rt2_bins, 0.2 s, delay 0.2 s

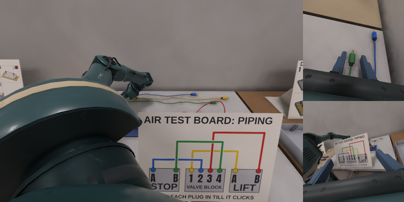R 353 -298 335, 20 98 -10, 96 -21 -16, 110. L 286 703 32, -61 47 -64, 61 80 0, 36. Base. Head 55 40. Camera 78 70 543, 43 63 -64, 82 -57 0

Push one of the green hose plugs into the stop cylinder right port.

0 128 128 128 128 128 128 0 128 128 127 128 128 128 171 128 128 128 128 128
